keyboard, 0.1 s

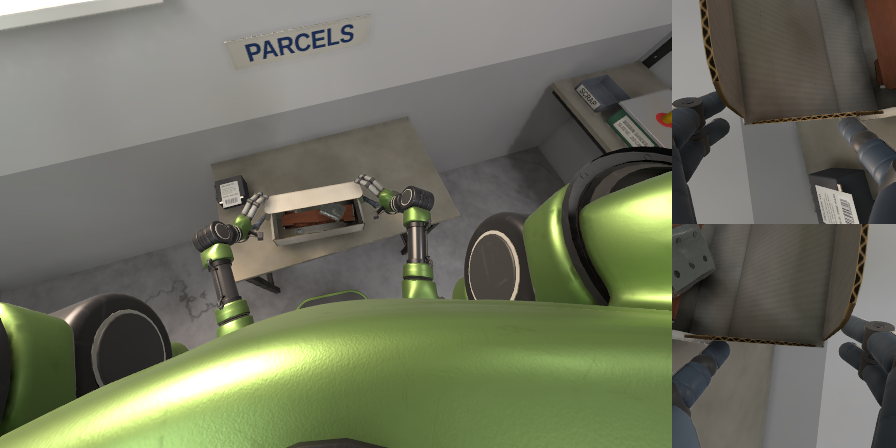R 99 796 443, -70 37 61, -28 -93 24, 88, tips 0 -53 146, 12 52 147, -12 52 147. L -259 796 371, 41 38 83, -17 93 -34, 88, tips 0 53 145, 12 -52 147, -12 -52 147. Base. Head -12 69. Camera 1814, 0 93 36, 100 0 0

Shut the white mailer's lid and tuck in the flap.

R> a1 f5 s4 L> d2 f4 s5
